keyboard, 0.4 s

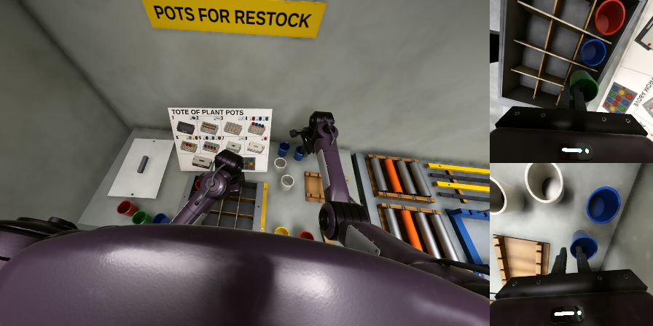R 278 675 448, 0 100 0, -13 0 99, 18. L -47 636 252, -1 100 2, -13 -2 99, 6. Base. Camera 753, 0 86 50, 100 0 0

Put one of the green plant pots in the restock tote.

R> f11 x16 L> f43 z13
